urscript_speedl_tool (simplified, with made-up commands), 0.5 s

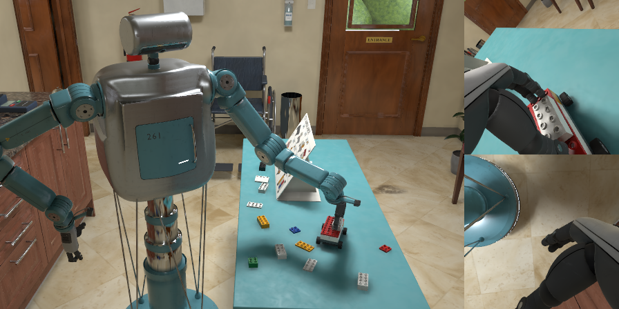R -546 941 1375, 3 55 83, -9 83 -55, 96, tips 15 -12 123, 21 106 124, 4 106 125. L 387 904 1448, 0 100 0, -37 0 -93, 73, tips 15 -4 124, 22 -91 125, 4 -92 125. Base. Camera 1707, 0 40 92, 100 0 0

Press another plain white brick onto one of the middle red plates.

right: speedl(in_tool([0.000, 0.000, 0.000, 0.00, 0.00, 0.00]), a=5)
right: rq_move(0)
right: set_thumb([0.000, 0.000, 0.000])
right: set_index([0.000, 0.000, 0.000])
right: set_middle([0.000, 0.000, 0.000])
left: speedl(in_tool([0.000, 0.001, 0.000, 0.00, 0.00, 0.00]), a=5)
left: rq_move(132)
left: set_thumb([0.000, -0.004, 0.002])
left: set_index([-0.002, 0.003, 0.000])
left: set_middle([0.000, 0.014, 0.000])
set_base([0.000, 0.000, 0.000])
